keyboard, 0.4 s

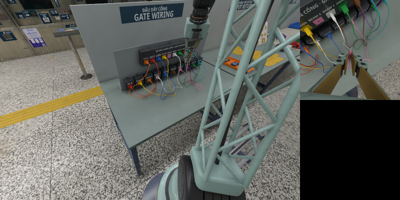R 270 357 784, 5 98 19, 99 -1 -17, 10. Base. Head -29 44. Camera 630, 0 70 71, 100 0 0

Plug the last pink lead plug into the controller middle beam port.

> a38 r6 w33 q25 x10
